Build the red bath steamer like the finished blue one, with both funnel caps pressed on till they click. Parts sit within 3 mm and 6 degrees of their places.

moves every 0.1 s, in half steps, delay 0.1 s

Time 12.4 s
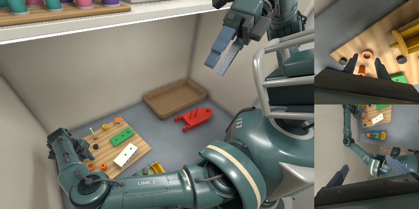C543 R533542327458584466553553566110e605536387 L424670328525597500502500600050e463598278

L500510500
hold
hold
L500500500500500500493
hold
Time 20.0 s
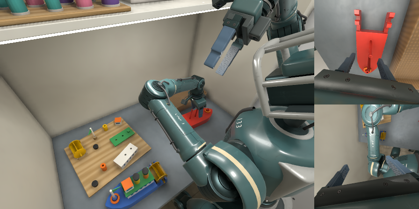C543 R533542327458584466553553566110e605536387 L555654402521598505463503593065e494579348

L383504424495478506500e426484409
L383504424495478506500e432488404
L381506423493478508500e438496401
L381506423493478508500e446498397
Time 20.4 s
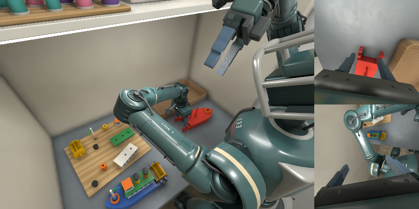C543 R533542327458584466553553566110e605536387 L531655387517598505448505585065e478575329

L383506424495478506500e454502391
L383506424495478506500e463506391
L383504424496480507500e471514390
L383504424495480509500e475524388
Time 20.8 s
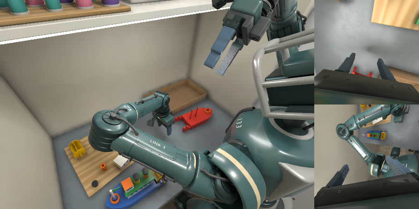C543 R533542327458584466553553566110e605536387 L507656371512599504435505576065e468576306

L381504426495478509500e481542388
L381504426495478509500e488554392
L383506424495478509500e497554397
L393506431496480507500e506538417
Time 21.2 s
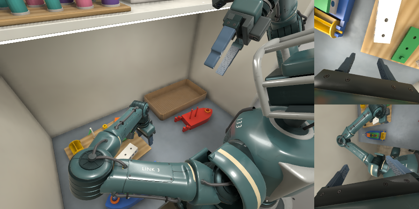C543 R533542327458584466553553566110e605536387 L483657355507600503424503565065e464583283

L411508444496482507500
L439518463498486506500
L465526480498492506500e501522480
L484520491
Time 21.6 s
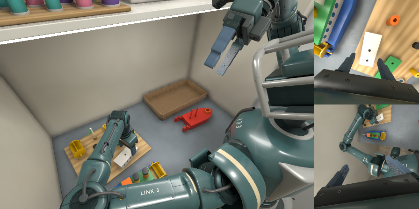C543 R533542327458584466553553566110e605536387 L465659343502600501416501555065e466590269

hold
hold
hold
L500512503
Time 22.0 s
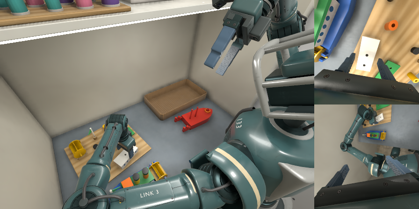C543 R533542327458584466553553566110e605536387 L463661342501600501416500554065e466592268

L502528504
L500538503
L500538500
L500530500
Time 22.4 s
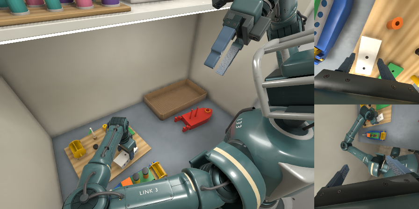C543 R533542327458584466553553566110e605536387 L463667342501600500416500554065e465593270

L500522500
hold
L500504500
hold
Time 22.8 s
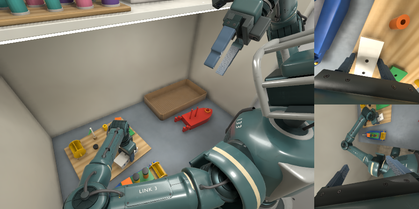C543 R533542327458584466553553566110e605536387 L463671342501600500416500554065e465594271

hold
L500500500500500500493
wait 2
L500500500500500500493
hold
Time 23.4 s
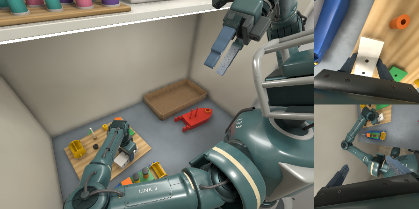C543 R533542327458584466553553566110e605536387 L463671342501600500416500554058e465594271

L500500500500500500493
hold
L500500500500500500493
L503486503500504500500
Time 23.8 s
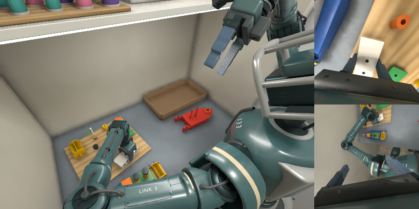C543 R533542327458584466553553566110e605536387 L463671342501600500416500554052e465594271

L508466507500512500500
L522450517500530500500
L544450528500556500500
L562456541500576500500e494474543
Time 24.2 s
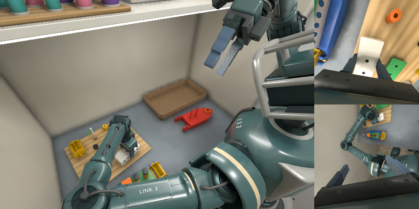C543 R533542327458584466553553566110e605536387 L466664345501600501425500566052e465593271

L576466550500586500500e494470561
L580472557500590500500e497468574
L585476558500592500500
L585474558501592498500
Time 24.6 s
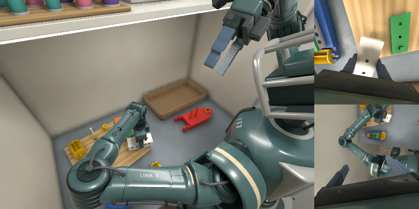C543 R533542327458584466553553566110e605536387 L482657355500600500478500597052e464587282

L588474558500592497500
L586474556500592500500e513476586
L585474558500592500500e520476589
L585474558501592498500e526480589
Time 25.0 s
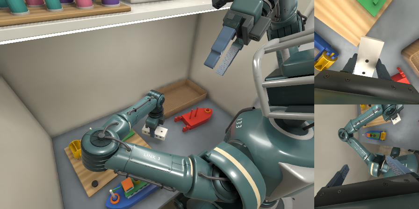C543 R533542327458584466553553566110e605536387 L500651367501600500543500590052e465582300

L586474556501590498500e530486587
L586474556501590498500e536488587
L585476558500592500500e541492586
L585474558500592500500e547494583
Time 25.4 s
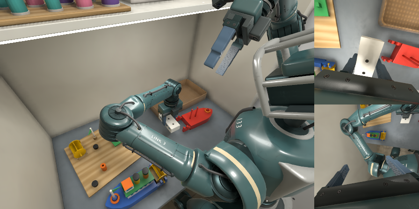C543 R533542327458584466553553566110e605536387 L517646379502600500589499546052e472579318

L586474556502592501500e551496579
L586474556503592500500e556502578
L585474558501592498500e560502574
L583476557500592500500e566504571
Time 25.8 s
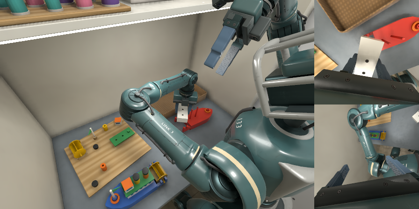C543 R533542327458584466553553566110e605536387 L535640391501600500598499481052e482578336

L582476555502592501500e570506566
L576486550502588501500e568506556
L564500542501580498500
L547516531501560498500
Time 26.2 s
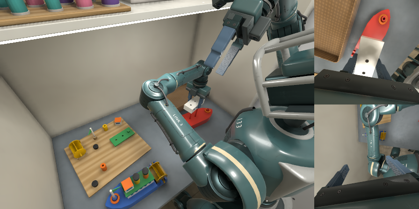C543 R533542327458584466553553566110e605536387 L552637403501600499567499426052e496579349

L527528518501536498500
L511526509500516500500
L502514504500506500500
hold
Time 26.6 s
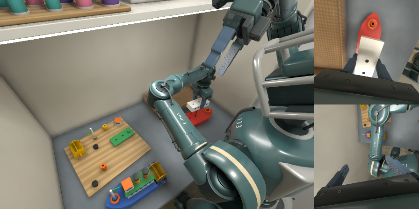C543 R533542327458584466553553566110e605536387 L557641406501600499548499412052e502583354

hold
hold
L500502497502498501500
L501506496502496501500
L501512496
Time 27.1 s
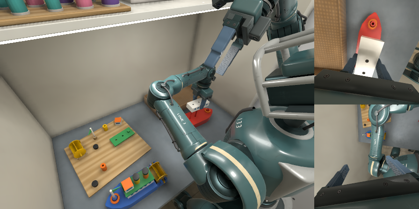C543 R533542327458584466553553566110e605536387 L557642406501600500549500413052e502583355

L501516498
L500524500
L500534500
L500550500
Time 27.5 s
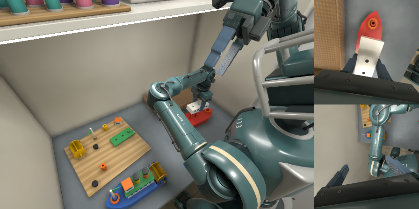C543 R533542327458584466553553566110e605536387 L557646406501600500549500413052e502585355

L500562500e500528506
L500562500e505524507
L500556500
L500542500
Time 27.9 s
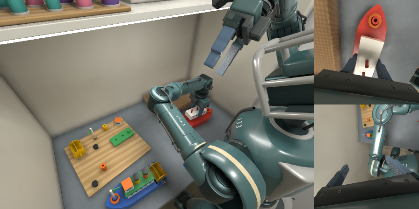C543 R533542327458584466553553566110e605536387 L557658406500600500550500413052e502590356

L500528500
L500512500
L500504500
hold
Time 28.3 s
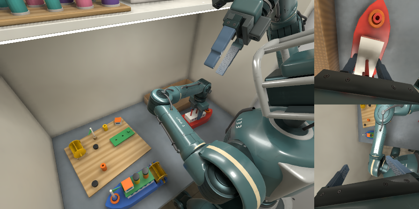C543 R533542327458584466553553566110e605536387 L557663406500600500550500413052e503594356

hold
L500500500500500500520
hold
hold
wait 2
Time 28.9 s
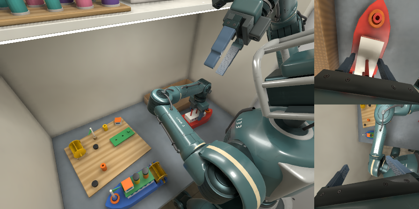C543 R533542327458584466553553566110e605536387 L557663406500600500550500413070e503594356

hold
L500486500
L500462500
L481444494500498500500
L448438484500496500500
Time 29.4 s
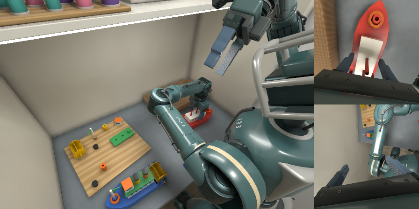C543 R533542327458584466553553566110e605536387 L557660406500600500550500413072e502592356

L411452471500494500500e433470449
L384480463500492500500e417484433
L371504457498490499500e412500421
L366512455498490499500e419506416
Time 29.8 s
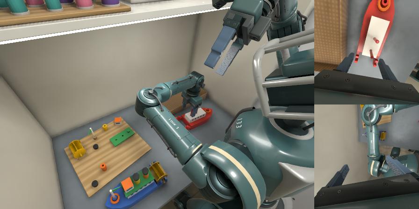C543 R533542327458584466553553566110e605536387 L541650400500600501553500415072e490587346

L366510455499492502500e427506410
L368508457499492502500e439508412
L366510455499492502500e445508407
L366512455500490500500e454510410
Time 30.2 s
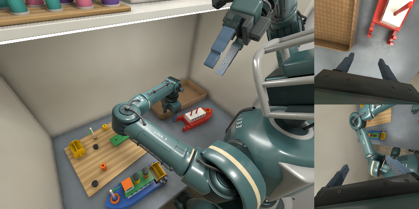C543 R533542327458584466553553566110e605536387 L513653391501600500558500419072e474588328

L368510457500490500500e464508416
L368510457499492502500
L367508458499492502500
L365510457500492500500
